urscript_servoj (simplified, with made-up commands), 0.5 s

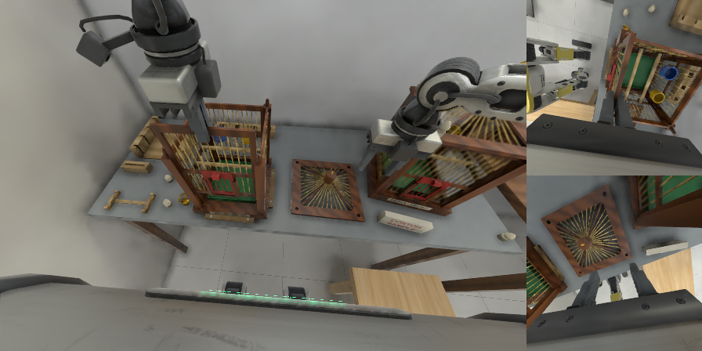R joints 101 60 -110 114 -89 79 64, 400 -258 202, 0 0 -100, -20 -98 0, 54. L joints 137 36 -121 120 -57 73 -22, 346 128 339, 1 0 -100, 100 -2 1, 5. Torso joints 429. Base. Head 4 55. Camera 112 5 551, 57 4 -82, 7 -100 0
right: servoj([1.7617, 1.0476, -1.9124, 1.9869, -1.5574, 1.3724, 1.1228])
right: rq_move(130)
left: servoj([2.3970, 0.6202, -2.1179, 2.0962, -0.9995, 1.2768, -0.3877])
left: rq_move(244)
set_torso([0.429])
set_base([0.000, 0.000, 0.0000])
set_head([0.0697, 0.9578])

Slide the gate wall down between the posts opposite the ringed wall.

right: servoj([1.7624, 1.0479, -1.9122, 1.9877, -1.5570, 1.3731, 1.1232])
left: servoj([2.2684, 0.5822, -2.2227, 2.1608, -1.1849, 1.1023, -0.2963])
left: rq_move(255)
